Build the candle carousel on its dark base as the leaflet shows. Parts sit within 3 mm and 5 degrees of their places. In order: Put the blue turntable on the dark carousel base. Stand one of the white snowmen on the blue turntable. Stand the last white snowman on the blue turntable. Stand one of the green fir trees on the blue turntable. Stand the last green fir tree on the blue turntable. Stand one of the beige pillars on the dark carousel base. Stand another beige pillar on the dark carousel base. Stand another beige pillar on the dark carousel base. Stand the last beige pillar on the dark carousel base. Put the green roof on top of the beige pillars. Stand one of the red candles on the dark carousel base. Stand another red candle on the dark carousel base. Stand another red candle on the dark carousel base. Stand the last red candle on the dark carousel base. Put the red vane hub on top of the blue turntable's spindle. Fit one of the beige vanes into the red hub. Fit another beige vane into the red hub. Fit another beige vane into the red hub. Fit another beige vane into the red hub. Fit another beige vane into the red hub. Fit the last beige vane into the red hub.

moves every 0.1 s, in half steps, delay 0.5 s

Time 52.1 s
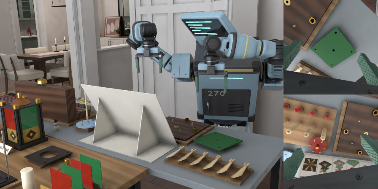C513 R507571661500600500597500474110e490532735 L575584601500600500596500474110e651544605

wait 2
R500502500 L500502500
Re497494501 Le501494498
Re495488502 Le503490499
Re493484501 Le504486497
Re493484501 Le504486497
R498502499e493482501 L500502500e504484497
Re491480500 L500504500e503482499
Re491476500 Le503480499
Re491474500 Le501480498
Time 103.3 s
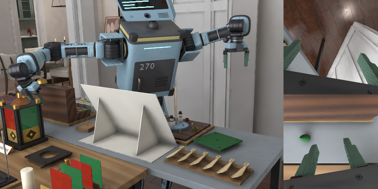C513 R353609661526589538589494454048e371542707 L624569679500600500597500525110e650521751

hold
hold
hold
hold
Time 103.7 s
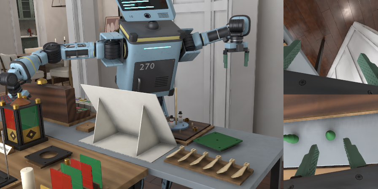C513 R342618668525586544587500450048e371544703 L624569679500600500597500525110e650521751

R505514507
R511528514
R513540520
R513548522
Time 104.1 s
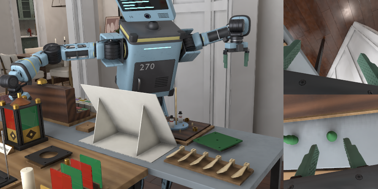C513 R343620669524586544587501450048e371545703 L624569679500600500597500525110e650521751

R512544521
R509534518
R506518510
hold
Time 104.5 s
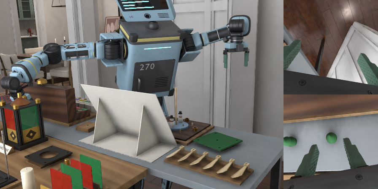C513 R344623670524586544587501450048e371545704 L624569679500600500597500525110e650521751

hold
hold
R500500500500500500460
R500500500500500500460
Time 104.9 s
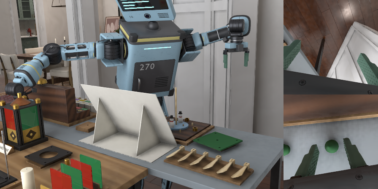C513 R346632675524586544587501450048e371545706 L624569679500600500597500525110e650521751

R500500500500500500460
R500500500500500500465
hold
hold
R500496500
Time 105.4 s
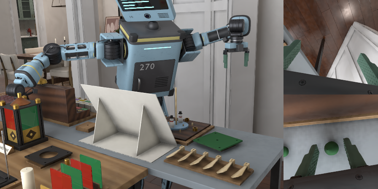C513 R347632675524586544587501450042e371545706 L624569679500600500597500525110e650521751

R498488499
R498482499
R500482500
R502486501
hold
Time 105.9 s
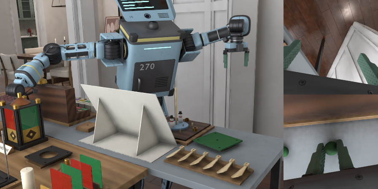C513 R347632675524586544587501450023e371545706 L624569679500600500597500525110e650521751

R500498500
hold
hold
hold
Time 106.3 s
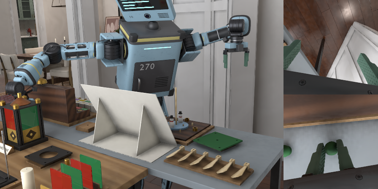C513 R346629675524587544587501450023e371544707 L624569679500600500597500525110e650521751

R503486499
R507470495
R529456483
R556448468
R583444454501502498500e499494511
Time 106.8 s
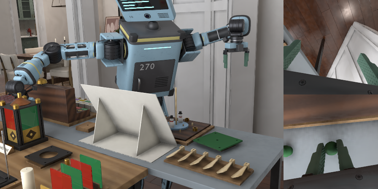C513 R347628675524586544587501450023e370544708 L624569679500600500597500525110e650521751

R599446444
R606448439
R609448438501502498500
R609446438
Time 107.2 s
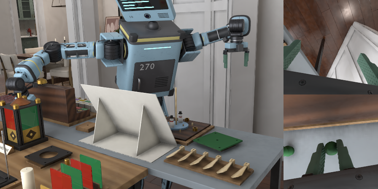C513 R351621672524587544587501450023e370541711 L624569679500600500597500525110e650521751

R607448437500502500500
R607448437500504500500
R606448439
R606448439
